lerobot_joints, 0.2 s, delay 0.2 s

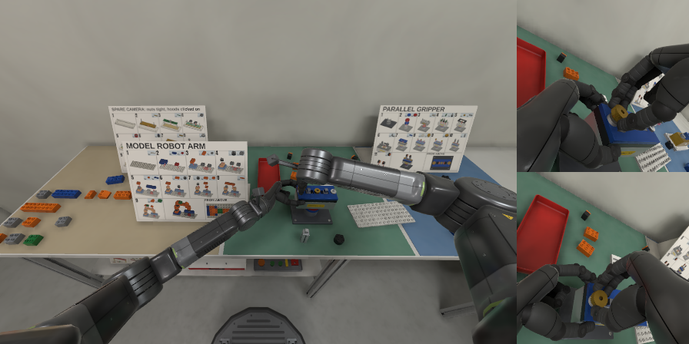R joints 72 38 -81 113 39 -95 91, 477 -147 990, 0 0 -100, 94 -34 0, 17, tips 13 29 124, 24 61 126, 6 61 125, -10 42 57, -22 41 52. L joints 31 14 -58 86 26 -12 90, 477 -148 953, 0 -98 -21, -100 0 0, 53, tips 15 -12 124, 24 -80 125, 6 -80 126, -10 -42 56, -22 -42 51. Torso joints 374. Base. Head 0 45. Camera 75 -1 1469, 70 0 -71, 0 -100 0
{"right_j1.pos": 72.1, "right_j2.pos": 38.0, "right_j3.pos": -81.4, "right_j4.pos": 113.2, "right_j5.pos": 38.8, "right_j6.pos": -94.8, "right_j7.pos": 91.2, "right_grip.pos": 18, "right_thumb_x.pos": 13.1, "right_thumb_y.pos": 28.8, "right_thumb_z.pos": 124.3, "right_index_x.pos": 23.8, "right_index_y.pos": 60.6, "right_index_z.pos": 125.7, "right_middle_x.pos": 5.8, "right_middle_y.pos": 60.9, "right_middle_z.pos": 124.8, "right_ring_x.pos": -9.8, "right_ring_y.pos": 41.6, "right_ring_z.pos": 56.8, "right_little_x.pos": -21.8, "right_little_y.pos": 41.3, "right_little_z.pos": 51.6, "left_j1.pos": 31.2, "left_j2.pos": 14.1, "left_j3.pos": -58.4, "left_j4.pos": 86.4, "left_j5.pos": 26.2, "left_j6.pos": -12.2, "left_j7.pos": 89.6, "left_grip.pos": 55, "left_thumb_x.pos": 15.3, "left_thumb_y.pos": -12.2, "left_thumb_z.pos": 124.2, "left_index_x.pos": 23.5, "left_index_y.pos": -80.0, "left_index_z.pos": 125.4, "left_middle_x.pos": 6.3, "left_middle_y.pos": -79.8, "left_middle_z.pos": 125.6, "left_ring_x.pos": -10.0, "left_ring_y.pos": -42.1, "left_ring_z.pos": 56.1, "left_little_x.pos": -21.6, "left_little_y.pos": -41.6, "left_little_z.pos": 50.7, "t1.pos": 374.3, "forward.pos": 0.0, "left.pos": 0.0, "turn_left.pos": 0.0, "pan.pos": 0.0, "tilt.pos": 44.9}

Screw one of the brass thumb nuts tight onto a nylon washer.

{"right_j1.pos": 72.3, "right_j2.pos": 37.6, "right_j3.pos": -81.3, "right_j4.pos": 113.1, "right_j5.pos": 39.0, "right_j6.pos": -95.1, "right_j7.pos": 91.2, "right_grip.pos": 2, "right_thumb_x.pos": 15.8, "right_thumb_y.pos": 41.7, "right_thumb_z.pos": 121.3, "right_index_x.pos": 22.8, "right_index_y.pos": 54.5, "right_index_z.pos": 123.7, "right_middle_x.pos": 5.7, "right_middle_y.pos": 56.9, "right_middle_z.pos": 123.1, "right_ring_x.pos": -9.8, "right_ring_y.pos": 42.6, "right_ring_z.pos": 55.8, "right_little_x.pos": -21.8, "right_little_y.pos": 42.1, "right_little_z.pos": 50.8, "left_j1.pos": 31.1, "left_j2.pos": 14.1, "left_j3.pos": -58.4, "left_j4.pos": 86.5, "left_j5.pos": 26.2, "left_j6.pos": -12.2, "left_j7.pos": 89.6, "left_grip.pos": 40, "left_thumb_x.pos": 16.2, "left_thumb_y.pos": -27.5, "left_thumb_z.pos": 122.3, "left_index_x.pos": 22.7, "left_index_y.pos": -70.9, "left_index_z.pos": 124.5, "left_middle_x.pos": 6.1, "left_middle_y.pos": -73.0, "left_middle_z.pos": 124.3, "left_ring_x.pos": -10.2, "left_ring_y.pos": -42.3, "left_ring_z.pos": 55.8, "left_little_x.pos": -21.2, "left_little_y.pos": -41.6, "left_little_z.pos": 50.6, "t1.pos": 374.4, "forward.pos": 0.0, "left.pos": 0.0, "turn_left.pos": 0.0, "pan.pos": 0.0, "tilt.pos": 44.9}
